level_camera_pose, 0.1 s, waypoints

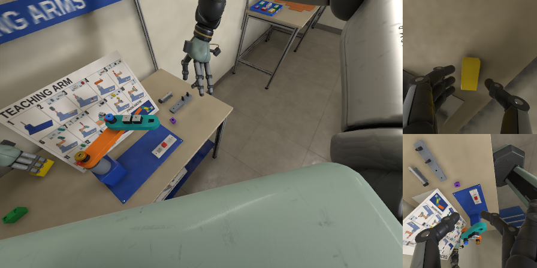R -45 369 459, -32 92 -23, 59 0 -81, 39, tips 0 -29 145, 23 102 129, 0 28 147, -23 102 129. L -737 599 195, 0 100 0, -99 0 13, 56, tips 0 37 145, 23 -36 147, 0 -36 147, -23 -36 147. Base. Camera 1483, 0 86 51, 100 0 0
R489592365468592477559500419039t500500500i500500500m500500500r500500500 L316650299500600500401500513056t500500500i500500500m500500500r500500500 B500500500

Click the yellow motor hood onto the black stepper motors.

Rt500499500m500501500 L316656300m500499500 B500500499
